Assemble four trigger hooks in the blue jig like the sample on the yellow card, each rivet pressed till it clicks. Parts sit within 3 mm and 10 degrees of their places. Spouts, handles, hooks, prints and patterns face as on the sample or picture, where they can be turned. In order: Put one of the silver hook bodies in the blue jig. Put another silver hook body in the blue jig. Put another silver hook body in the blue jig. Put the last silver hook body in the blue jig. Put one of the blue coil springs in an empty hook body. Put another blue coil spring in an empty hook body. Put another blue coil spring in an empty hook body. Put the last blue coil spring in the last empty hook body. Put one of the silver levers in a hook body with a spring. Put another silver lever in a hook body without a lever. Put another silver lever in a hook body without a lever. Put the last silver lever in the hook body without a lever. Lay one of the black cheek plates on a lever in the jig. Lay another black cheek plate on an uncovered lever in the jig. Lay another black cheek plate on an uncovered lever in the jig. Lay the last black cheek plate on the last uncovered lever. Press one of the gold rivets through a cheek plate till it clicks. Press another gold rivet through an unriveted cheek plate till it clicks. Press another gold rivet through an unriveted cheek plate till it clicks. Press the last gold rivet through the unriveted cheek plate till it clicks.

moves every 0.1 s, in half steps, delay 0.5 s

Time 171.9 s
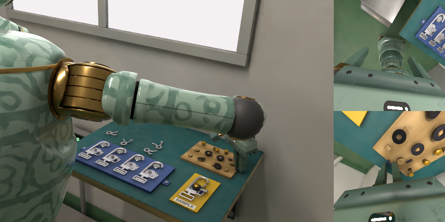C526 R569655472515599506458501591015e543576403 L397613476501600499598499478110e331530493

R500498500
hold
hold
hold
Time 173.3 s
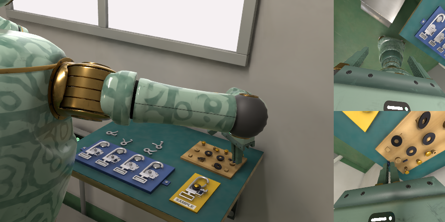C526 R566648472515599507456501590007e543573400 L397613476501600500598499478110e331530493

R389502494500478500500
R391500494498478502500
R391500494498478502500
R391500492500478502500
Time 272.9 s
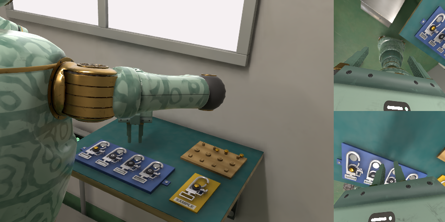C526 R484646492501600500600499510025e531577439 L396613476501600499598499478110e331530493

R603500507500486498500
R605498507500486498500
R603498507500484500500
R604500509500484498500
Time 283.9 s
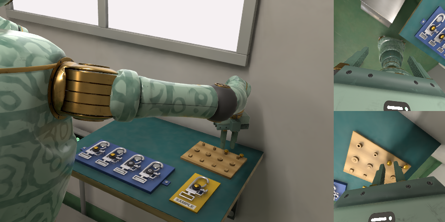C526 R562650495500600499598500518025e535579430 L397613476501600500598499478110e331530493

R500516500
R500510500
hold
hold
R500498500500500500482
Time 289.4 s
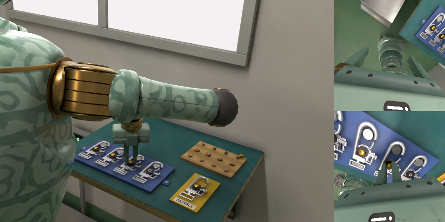C526 R480652470501600501598499518014e536581427 L396613475501600500598499478110e331530493

hold
hold
hold
R500500500
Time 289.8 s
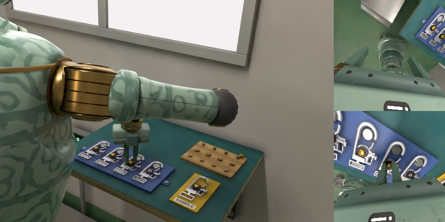C526 R480652471501600501598499518014e535581427 L396613476501600499598499478110e331530493

hold
hold
hold
hold
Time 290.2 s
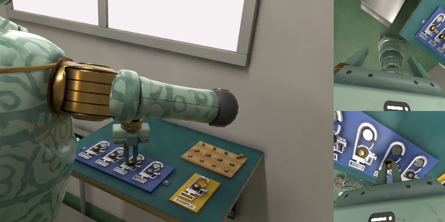C526 R480653471501600501598499518014e536581427 L396613476501600500598499478110e331530493

R500500500500500500510
R500500500500500500508
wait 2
R500492498
R501482496
R509474498500504500500
R520474502500508500500
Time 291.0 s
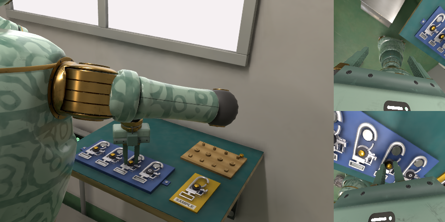C526 R480653471501600501598499518022e535581427 L397613476501600499598499478110e331530493

R544478507500514500503
R574486515500522500500
R594492519500530500500
R602496519500534500500
R606498520502534500500
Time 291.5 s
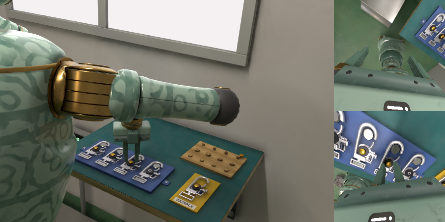C526 R481650470501600501599499517022e536580427 L397613476501600499598499478110e331530493

R606500520502532500500
R606500522500532498500
R606500522500534498500
R604498521502534498500
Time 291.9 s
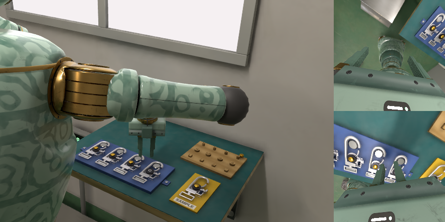C526 R494646473501600500600499502025e540576419 L397613476501600500598499478110e331530493

R606498520502534498500
R606500520500532498500
R604500521500532498500
R603500523500534498500
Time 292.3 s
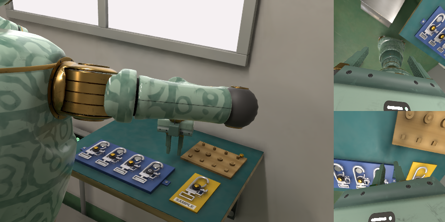C526 R517646478500600500597500478025e542573412 L397613476501600500598499478110e331530493

R604498521500534498500
R602500521503532496500
R601504523503530496500
R584510519500526498500
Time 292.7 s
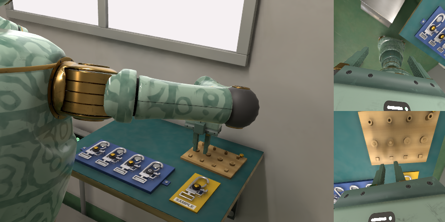C526 R539646482501600501589500454025e542573412 L397613476501600500598499478110e331530493

R556514514500518498500
R531518506501510496500
R512518502
R502512502
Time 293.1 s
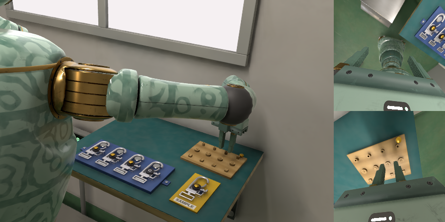C526 R562646487501600501575500434025e540575419 L397613476501600500598499478110e331530493

hold
hold
hold
hold
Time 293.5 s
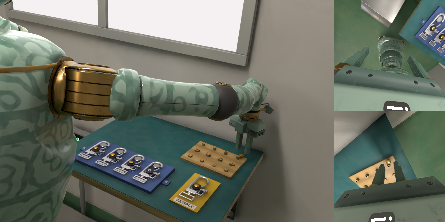C526 R575649490502600501565500424025e535578430 L397613476501600500598499478110e331530493

R500508502
R499516504
R497516504
R498510502
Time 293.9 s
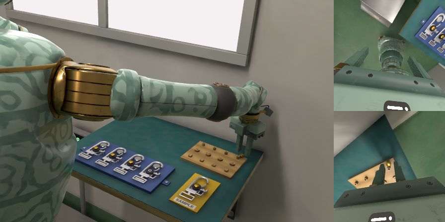C526 R575651490503600501565499424025e535579431 L397613476501600499598499478110e331530493

hold
R500500498
R500498498500500500482
hold
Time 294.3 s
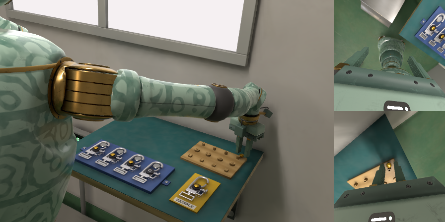C526 R575653491503600501565499424025e534580432 L397613476501600499598499478110e331530493

hold
hold
R500500500
hold
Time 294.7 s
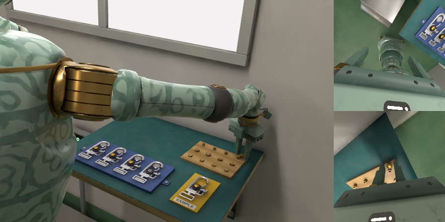C526 R575654491503600501565499424025e533581433 L397613476501600500598499478110e331530493

hold
R498482500
R496464499e513476484
R487456493e523470470
R470462488
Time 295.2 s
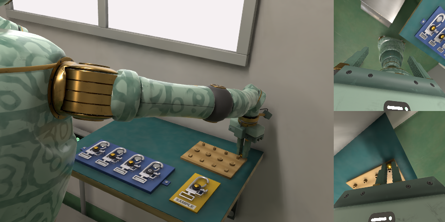C526 R575654491503600501565499424014e533581433 L397613476501600499598499478110e331530493

R443472478
R419480469
R403490464
R397496463
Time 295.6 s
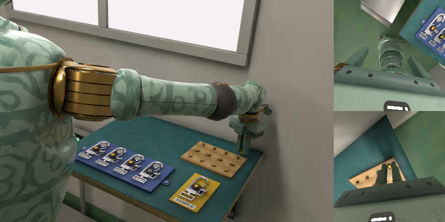C526 R575649491503600501565499424014e534578431 L397613476501600499598499478110e331530493

R397500463
R399500463
R398500461
R398500461
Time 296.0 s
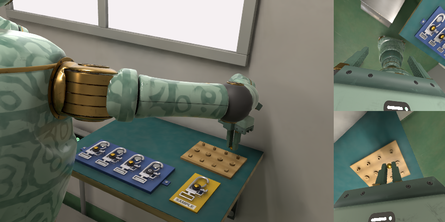C526 R562644486504600502565499424014e540573418 L397613476501600499598499478110e331530493

R397500463
R399500465
R397500463
R397502463
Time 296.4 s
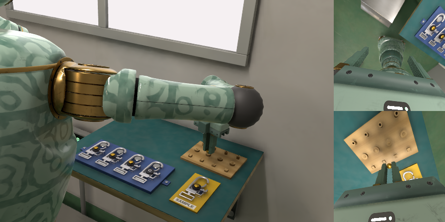C526 R541644478504600502565499424014e543571408 L397613476501600499598499478110e331530493

R401504463e498504518
R411510467
R431516476
R454522484
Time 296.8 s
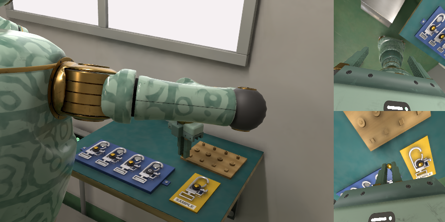C526 R519644470504600502565499424014e543571404 L397613476501600499598499478110e331530493

R477522491
R493520496
hold
hold
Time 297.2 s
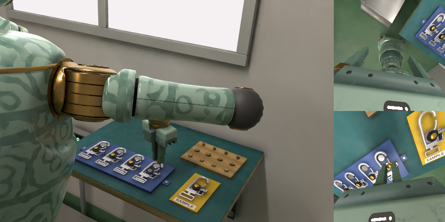C526 R500646462503600502565499424014e543572407 L397613476501600500598499478110e331530493

hold
hold
R502502500
hold
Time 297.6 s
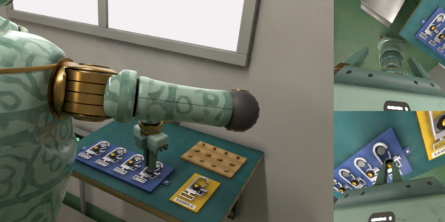C526 R495650461503600502565499424014e542575410 L397613476501600500598499478110e331530493

R500506498
R498508500
R500510500
R500510500
R500508498
R500512498
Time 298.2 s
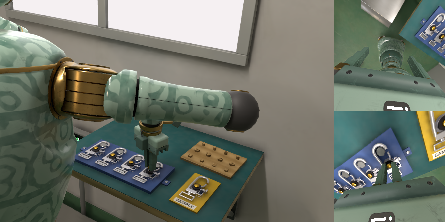C526 R496651461503600502565499424014e542575410 L397613476501600499598499478110e331530493

R500516498
R500520498
R500524498
R500528498
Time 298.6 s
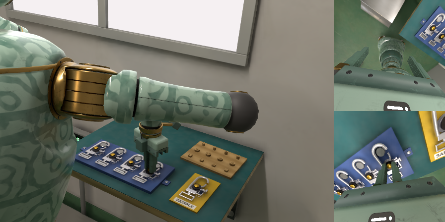C526 R496652461503600502565500424014e542576410 L397613476501600500598499478110e331530493

R500532498
R502534498
R502502502
R502500500
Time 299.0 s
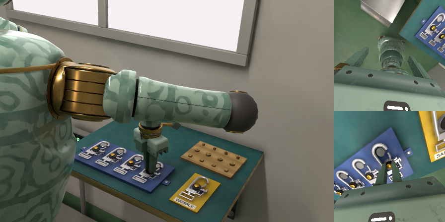C526 R496652461503600503565500424014e542576410 L396613475501600500598499478110e331530493

hold
hold
hold
hold
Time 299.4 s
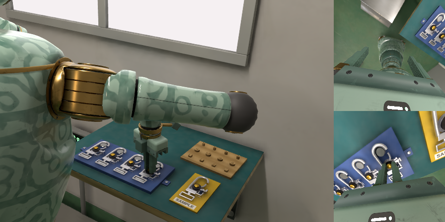C526 R496653461503600503565500424014e542576410 L396613475501600500598499478110e331530493

R500500500500500500510
R500500500500500500508
hold
hold
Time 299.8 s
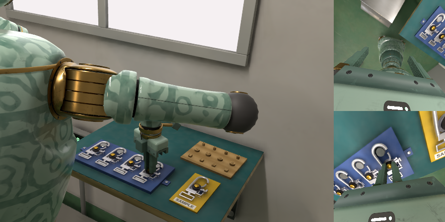C526 R496653461503600502565500424014e542576410 L396613476501600500598499478110e331530493

R500496500
R500484500
R502470500
R511468504
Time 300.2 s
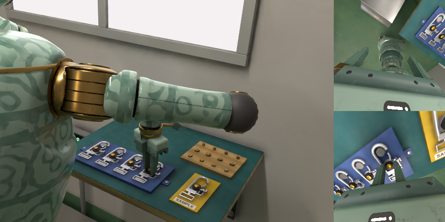C526 R496653461503600502565500424022e542576410 L397613476501600500598499478110e331530493

R524468511500500500540
R544456523498502502540
R561438533498500502540
R570430537498500502540
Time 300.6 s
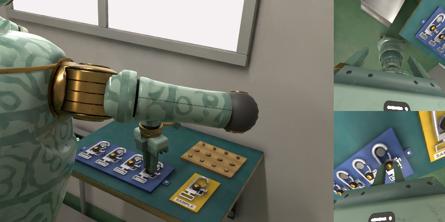C526 R496651461503600502565500424022e542575410 L397613476501600499598499478110e331530493

R567434534500500502540
R550450527500500502513
R531468517
R515486507
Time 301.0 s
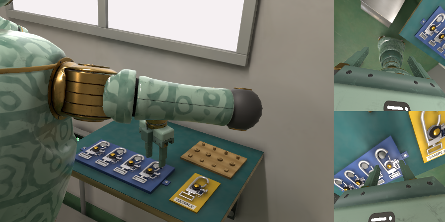C526 R501644464502600501565499424062e543572408 L397613476501600500598499478110e331530493

hold
hold
hold
hold
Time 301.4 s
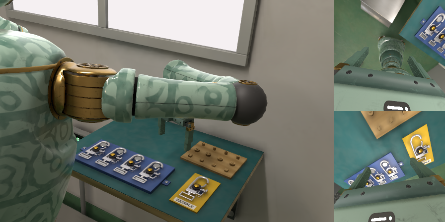C526 R514631471501600500565500424110e544567405 L397613476501600500598499478110e331530493

hold
hold
R498500498
hold
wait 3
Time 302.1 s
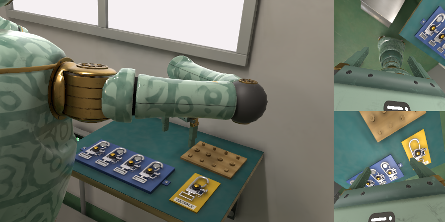C526 R516629472501600500565499424110e544567405 L397613476501600500598499478110e331530493

hold
hold
hold
hold
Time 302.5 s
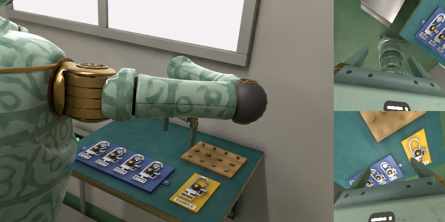C526 R516629472501600500565499424110e544567405 L397613476501600500598499478110e331530493

hold
hold
hold
hold
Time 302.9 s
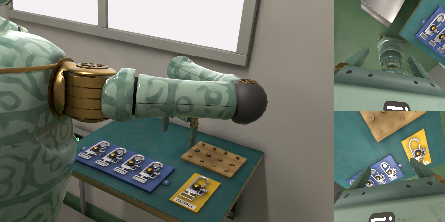C526 R516629472501600500565499424110e544567405 L397613476501600500598499478110e331530493

hold
hold
hold
hold
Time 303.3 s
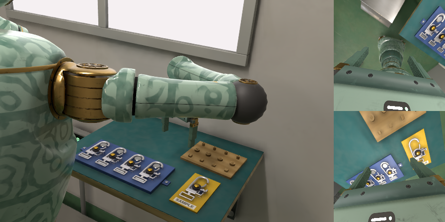C526 R516629472501600500565499424110e544567405 L397613476501600500598499478110e331530493

done
